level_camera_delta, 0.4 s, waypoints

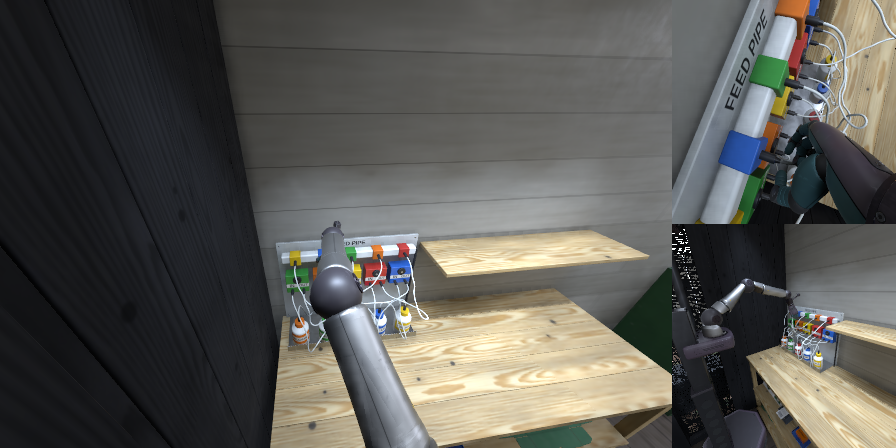R -54 612 761, -63 67 39, 75 65 10, 14, tips 17 27 107, 17 67 108, 6 43 74, -10 40 67, -21 39 59. Base. Camera 1011, 0 47 88, 100 0 0

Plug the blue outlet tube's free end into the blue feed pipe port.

R520480473500499499499t500500500i500500500m500500500r500500499l500500500
